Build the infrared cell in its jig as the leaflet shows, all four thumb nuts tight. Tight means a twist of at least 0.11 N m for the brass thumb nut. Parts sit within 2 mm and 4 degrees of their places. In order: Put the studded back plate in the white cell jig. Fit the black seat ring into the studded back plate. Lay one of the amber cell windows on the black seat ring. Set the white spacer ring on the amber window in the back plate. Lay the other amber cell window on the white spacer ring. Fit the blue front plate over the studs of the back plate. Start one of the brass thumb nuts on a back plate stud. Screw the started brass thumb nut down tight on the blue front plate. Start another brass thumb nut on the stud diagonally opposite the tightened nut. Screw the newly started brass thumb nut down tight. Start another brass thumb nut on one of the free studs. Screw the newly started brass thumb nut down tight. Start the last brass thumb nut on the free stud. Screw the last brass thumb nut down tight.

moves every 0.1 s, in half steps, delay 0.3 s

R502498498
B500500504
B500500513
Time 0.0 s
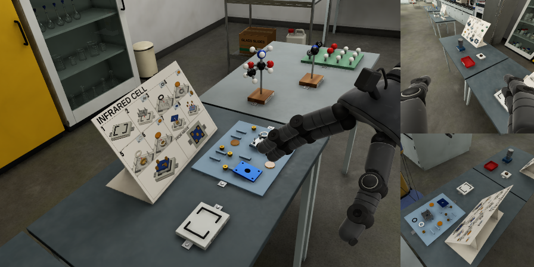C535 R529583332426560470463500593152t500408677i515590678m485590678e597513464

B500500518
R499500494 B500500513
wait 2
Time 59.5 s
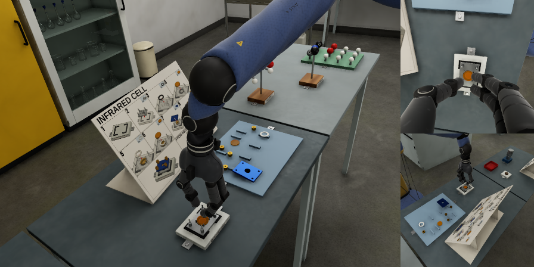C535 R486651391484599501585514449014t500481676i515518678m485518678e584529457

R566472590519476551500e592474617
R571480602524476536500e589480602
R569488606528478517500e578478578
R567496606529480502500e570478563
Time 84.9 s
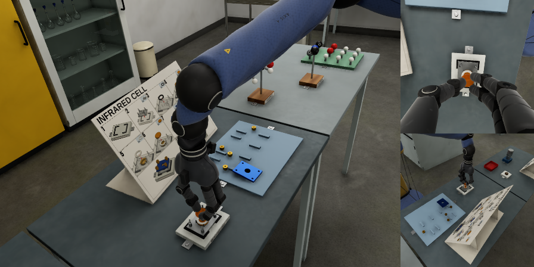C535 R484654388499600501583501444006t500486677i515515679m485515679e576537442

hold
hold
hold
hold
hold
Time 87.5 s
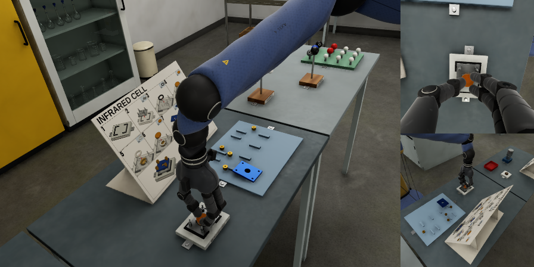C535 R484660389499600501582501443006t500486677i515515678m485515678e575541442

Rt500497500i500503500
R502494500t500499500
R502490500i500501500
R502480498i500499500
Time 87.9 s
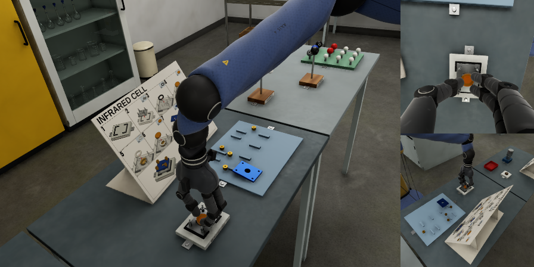C535 R484660389499600501582501443013t500481677i515517678m485517678e575541442

R502468498i500499500
R502466498
R502474500
R502486500
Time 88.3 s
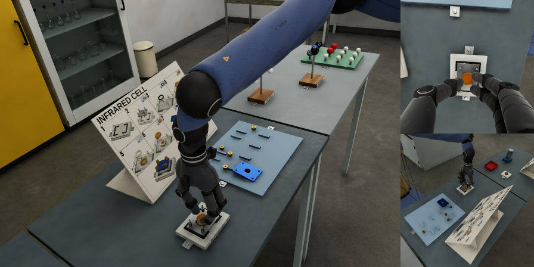C535 R484658389499600501582501443014t500481676i515518678m485517678e576540442

hold
hold
R502498498502500500500
hold
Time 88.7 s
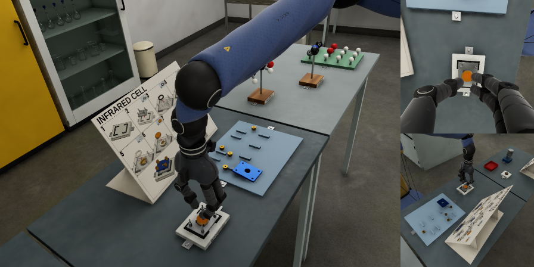C535 R484653389499600501582501443014t500481676i515517678m485517678e576537442

hold
hold
hold
R505494503499496506500t500496500i500505500m500505500
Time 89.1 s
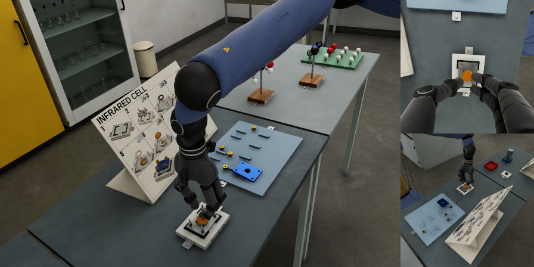C535 R484653389499600501582501443014t500481676i515517678m485517678e576537441

R509490506499490515500t500487500i500513500m500513500
R520482516502478528500t500486500i500514500m500514500
R528476525502468540500i500511500e556460613
R540470536506460550500
R553470548514456554500
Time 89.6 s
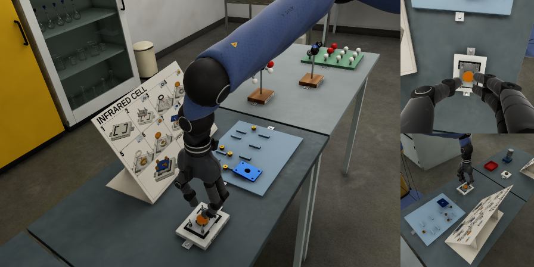C535 R485652391488599501586511450034t500471677i515527678m485527678e580534451

R561472557521452553500
R567474564529452549500
R567478568535454538500e577466582
R567488568539456520500e565464556
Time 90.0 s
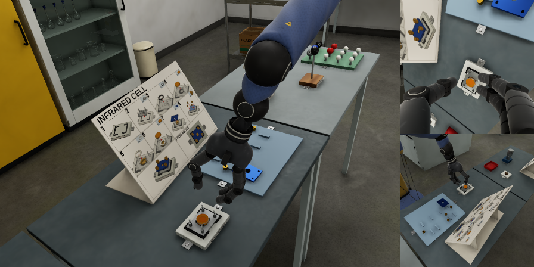C535 R493647399456590501587543477043t500466677i515532678m485532678e592525471

R563494566541458502500e553462536
R559500567542458485500e545456521
R557506568540456469500
R552518563535456454500
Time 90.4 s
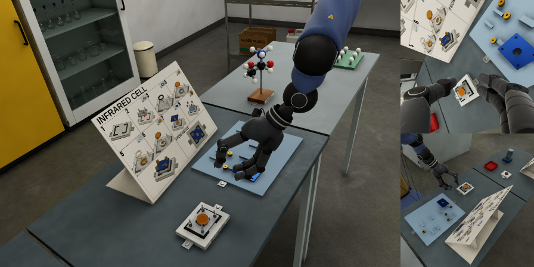C535 R507643414436577503575562520043t500466677i515533678m485532678e609517488

R542526553530456447500e496490489
R528534537523454444500e475520487
R516538525515460446500e458528474
R504538511507472456500e448524458
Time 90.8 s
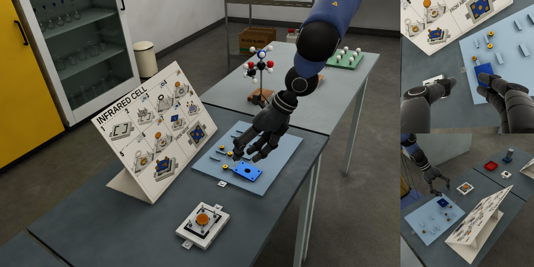C535 R520647430458590508572528563044t500466677i515533678m485532678e616507490

R500530498504484469500e455520460
R501518496503494483500
R502506498
hold
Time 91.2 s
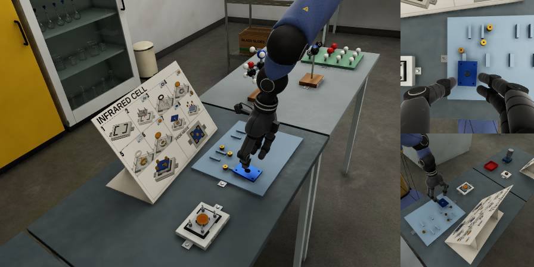C535 R523655434485599508561503579044t500466677i515533678m485532678e610510485

hold
R499498496
hold
hold
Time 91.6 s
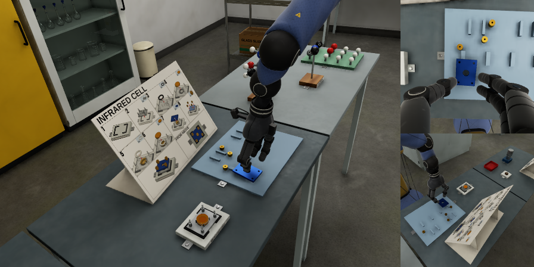C535 R523657434489599508560500580044t500466677i515533678m485532678e607512483

hold
hold
R498500500
R494504501
R491514504
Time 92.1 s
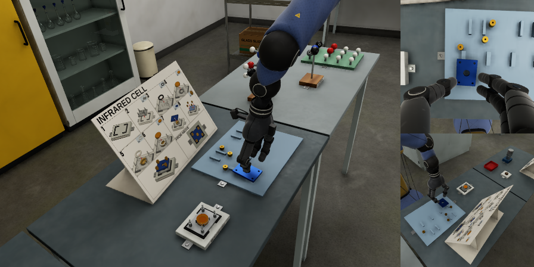C535 R523657434489599508560500580044t500466677i515533678m485532678e606512482

R489522504498500500500
R491524504
R495522503500500500500
R498516500
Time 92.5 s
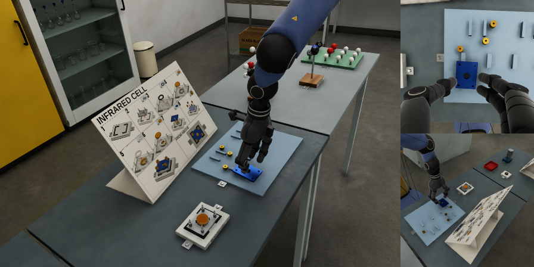C535 R521659435489599508560500580044t500466677i515533678m485532678e606514482

R500510498
hold
hold
hold
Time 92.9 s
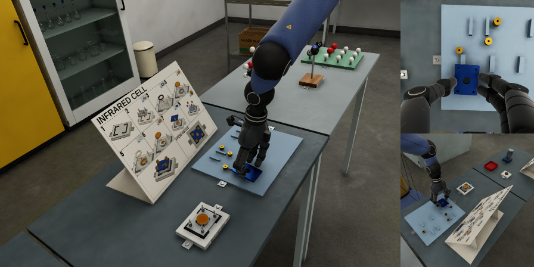C535 R520664436490599508560500580044t500466677i515533678m485532678e604518483

hold
Rt500508500i500492500m500491500
R502496498t500512500i500488500m500488500
Rt500512500m500499500
Rt500505498i500496499m500494498
Rt500506497i500496498m500494498
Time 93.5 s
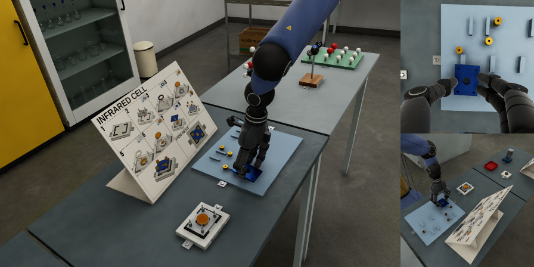C535 R520664436489599508560500580038t500469677i515530678m485530679e604518483

R502496498t500506497i500495498
R502486498t500508497i500494498m500493498
R500474498m500492498
R499466496
R501462496t500510497i500492498m500491498
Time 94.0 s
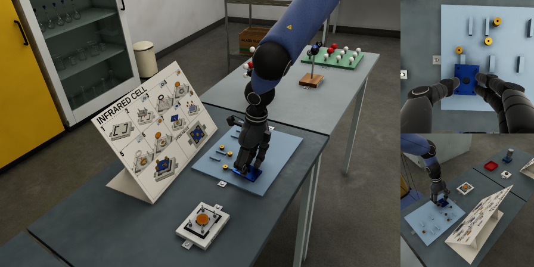C535 R520663436489599508560500580032t500472677i515527678m485527678e604517483

R502468498
R502480498t500512496i500491497m500490497
R502492498e497496495
R500496498t500513496i500490497m500489497
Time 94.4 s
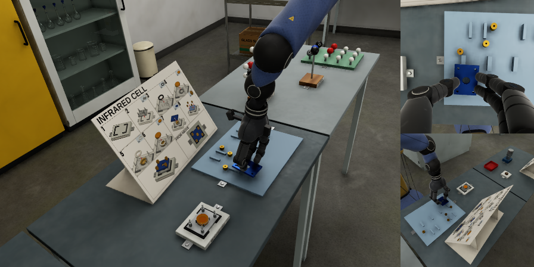C535 R520658436489599508560500580032t500472676i515527678m485527678e606514483

Rt500514495m500488496
Rt500515495i500489496
hold
hold
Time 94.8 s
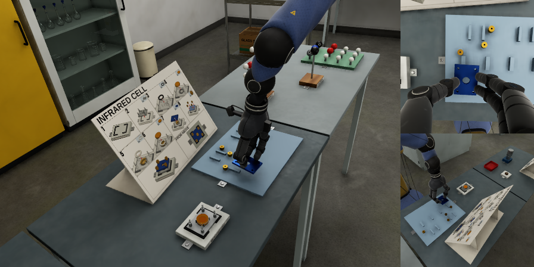C535 R520655436489599508560500580032t500472676i515527678m485526679e607512482

R501492494499504506500
R498486488499510515500
R491478477496524528500
R480468465493536542500
R469464449484544550500
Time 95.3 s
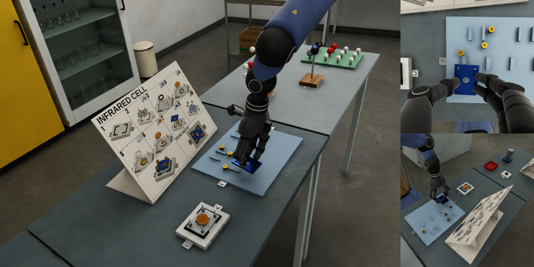C535 R520655436486599507562502579032t500472676i515527678m485526678e607512483

R460464435477548554500
R452466426468548552500e496538519
R449470421463544547500e486544511
R447480421460542533500e474552501
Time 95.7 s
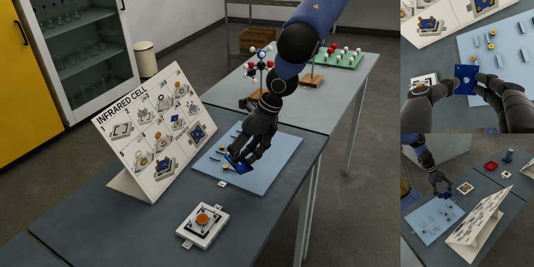C535 R512647425454589507577535553032t500472676i515527678m485526678e612515491

R445490422459542517500e460554484
R442496420456542497500e450548466
R441500423459542480500
R442508428464544463500
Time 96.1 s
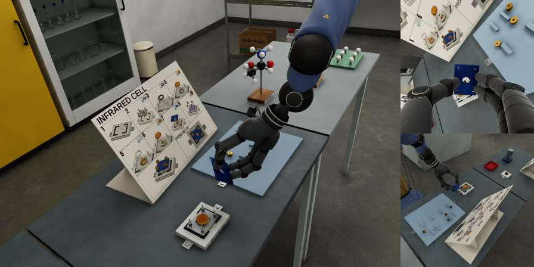C535 R500643409436577502576563513032t500472676i515527678m485526678e606523489

R448516435469546449500
R459520449478546443500
R472522465486544444500
R483522479493536448500
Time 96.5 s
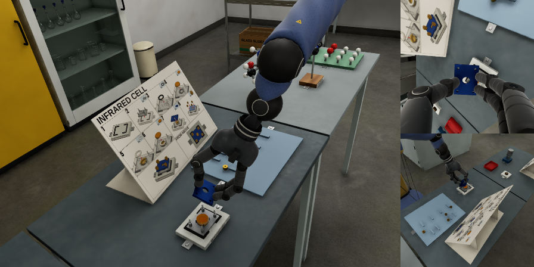C535 R490645395453588498586545474032t500472676i515527678m485526678e596530479

R492524489499524455500e443524377
R497518495502512471500e463504402
R499508496e483496446
R502502500502500498500e494500479
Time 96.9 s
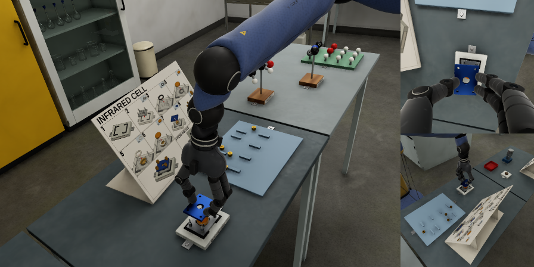C535 R485650389492600497584505446032t500472676i515527678m485526678e581538456

Re496502489
hold
hold
hold
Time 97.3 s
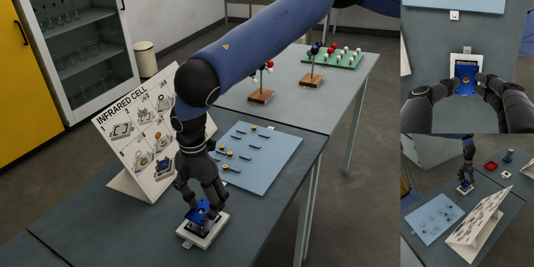C535 R485653388501600498582498443032t500472676i515527678m485526678e577537443

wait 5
R502500500
R502504500
R502510500
R502516500
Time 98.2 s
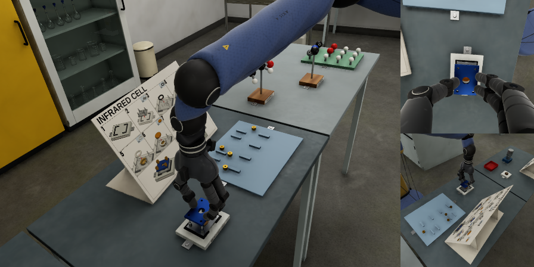C535 R485653389501600498582498443032t500472676i515527678m485526678e577537443

R502520498
R502520498
R502514498
R502506498
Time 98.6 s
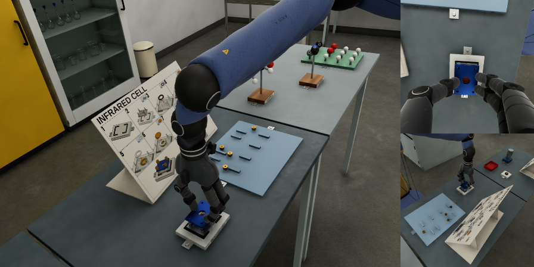C535 R485656389501600498582498443032t500472676i515527678m485526678e576539443

hold
hold
hold
hold
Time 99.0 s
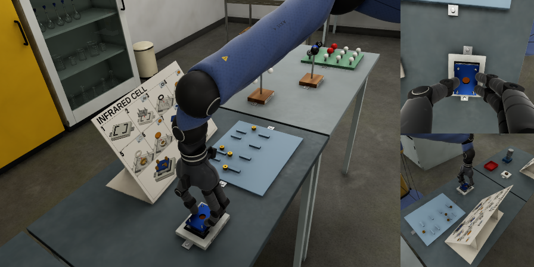C535 R485659389501600498582498443032t500472676i515527678m485526678e576541443

hold
Rt500514495i500490497
Rt500507498i500495499m500495498
Rt500499500i500502500m500502500
Rt500496500i500504500m500504500
Rt500495500i500504500m500505500
Rt500495501m500503500
Rt500496501
hold
R502496500t500498500
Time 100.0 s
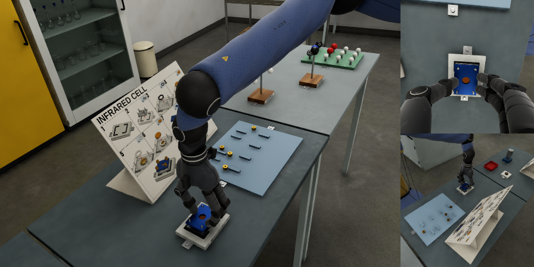C535 R485659389501600498582498443038t500469676i515530678m485530678e576541443

R502492500
R502480498
R502468498t500501500
R502466498t500502500
R502474500
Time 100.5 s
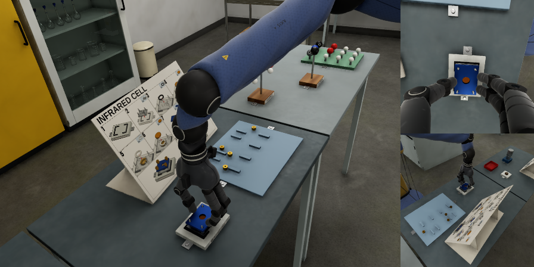C535 R485657389501600498582498443042t500466677i515531678m485531678e576540443

R500484500
hold
R502498498
hold
